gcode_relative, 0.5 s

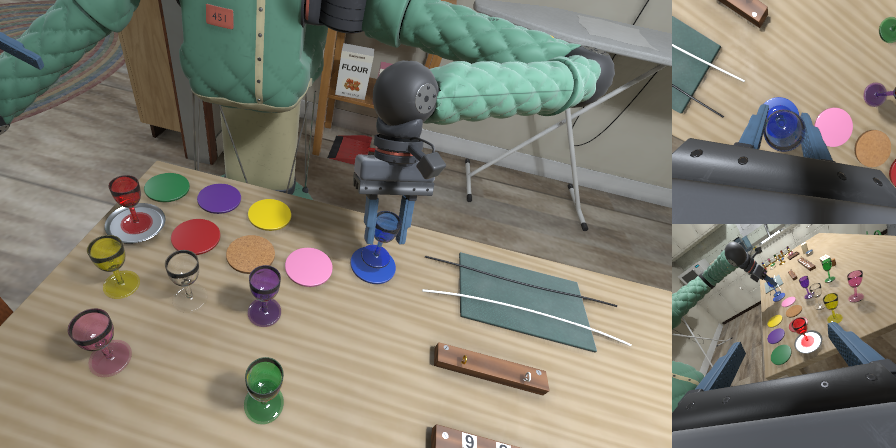R 606 -232 206, 21 93 -29, 93 -28 -23, 110. L 690 337 89, 40 6 -91, 15 -99 0, 41. Camera 1097 212 519, -70 8 -71, -4 99 14

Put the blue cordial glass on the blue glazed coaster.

T1 G91 G1 X0.0 Y0.1 Z0.0
T2 G91 G1 X-0.1 Y0.3 Z-17.6 A0.0 B0.0 C0.0 S74.5
